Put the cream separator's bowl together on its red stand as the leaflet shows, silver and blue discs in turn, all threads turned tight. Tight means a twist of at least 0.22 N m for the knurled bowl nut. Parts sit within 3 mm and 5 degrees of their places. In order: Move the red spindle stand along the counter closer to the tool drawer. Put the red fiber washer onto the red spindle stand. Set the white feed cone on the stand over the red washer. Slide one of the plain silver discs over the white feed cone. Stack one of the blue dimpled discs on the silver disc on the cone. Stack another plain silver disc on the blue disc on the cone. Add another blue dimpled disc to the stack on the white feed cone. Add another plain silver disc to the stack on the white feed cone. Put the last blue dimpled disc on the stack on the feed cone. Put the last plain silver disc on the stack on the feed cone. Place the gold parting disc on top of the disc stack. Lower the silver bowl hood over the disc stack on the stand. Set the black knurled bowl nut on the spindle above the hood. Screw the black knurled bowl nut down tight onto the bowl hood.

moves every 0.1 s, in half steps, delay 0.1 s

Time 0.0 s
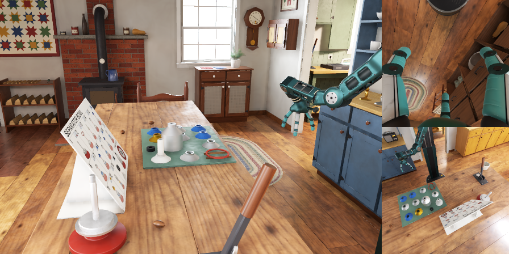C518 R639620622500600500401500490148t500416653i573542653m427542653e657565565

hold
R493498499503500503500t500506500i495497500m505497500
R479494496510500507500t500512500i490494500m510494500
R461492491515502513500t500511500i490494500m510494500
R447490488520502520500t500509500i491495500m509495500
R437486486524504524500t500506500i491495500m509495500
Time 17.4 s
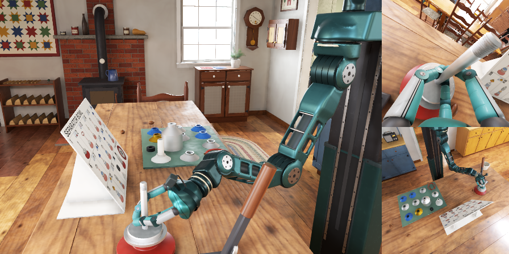C518 R470607408411543486484499599000t500494654i505503651m495503654e574602465

R543504503
R536504502
hold
hold
R536504502
R547504503
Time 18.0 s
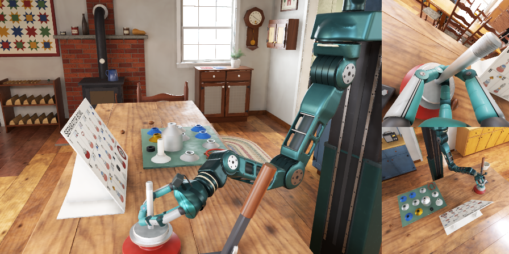C518 R474607408411543486484499599000t500493654i505503651m495503654e577604466

R557504506
R560504507
R560504507
R558504507
R556504508
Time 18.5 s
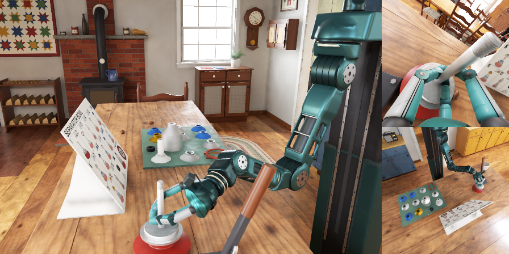C518 R481607409411543486484499599000t500493654i505503651m495503654e582607468

R556504508
R559504509
R563506509
R571508512
R576512515499496494500t500535475
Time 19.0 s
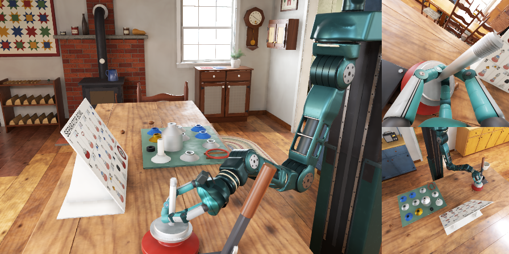C518 R487606411410542486485499599000t500491655i504503651m495503654e588609470

R579518520499492494500
R573524527499488494500
R561532543502484490500
R552540554503480488500
R544542561506476489500
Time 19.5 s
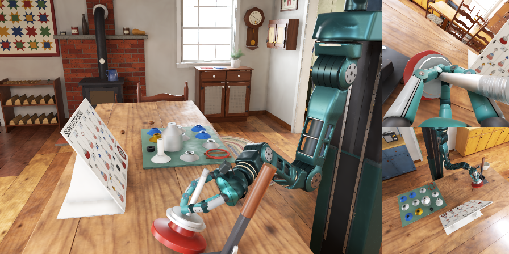C518 R499602415410539479478501598000t500491654i504502651m495503654e595612476

R536542567509476490500
R521542578509478490500
R493500488500508500500 B500500500
hold
R502494471499506503500
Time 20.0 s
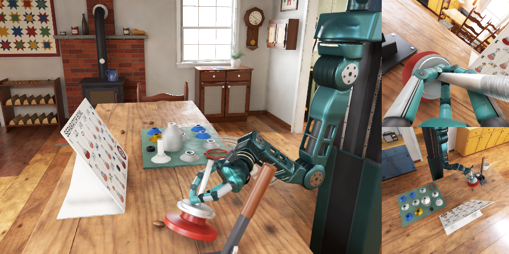C518 R503603423414540468466502594000t500492654i504502651m494503654e598613481

hold
Ri470483471
R514486516
R503492512499498498500
R495496509501498497500
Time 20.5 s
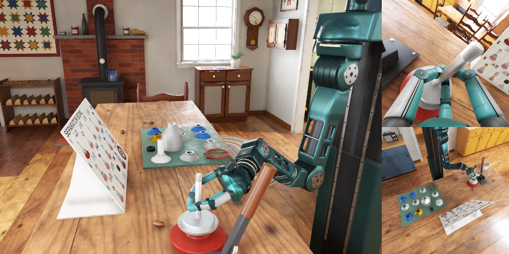C518 R503604418413540471469501595000t500492654i504502650m494503654e598613480

R491498504502500499500
R488502503502500499500
R487504501503500497500t500533477
R487506499
hold
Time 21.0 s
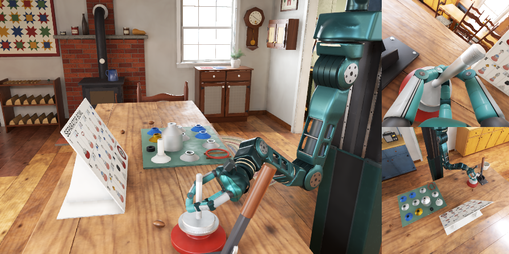C518 R501604417414542471468500595000t500493654i504502650m494503654e595612478

hold
hold
hold
hold
hold
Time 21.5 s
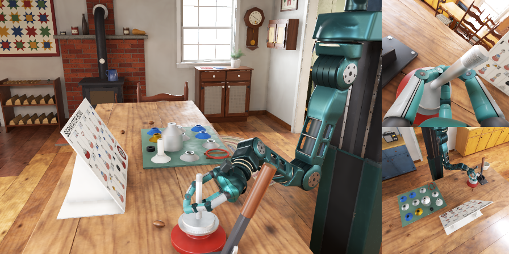C518 R500605417414543471468500595000t500494654i504502650m494503654e595612478

hold
Rt500529479i473484475m533481469
Rt500523485i479488483m526485478
Rt500516490i487492490m518489486
Rt500509494i495497496m510494492
Rt500505497i499500499m505497496
R500498500t500498498i505503500m499501498
R500494500t500485500i515509502m487507500
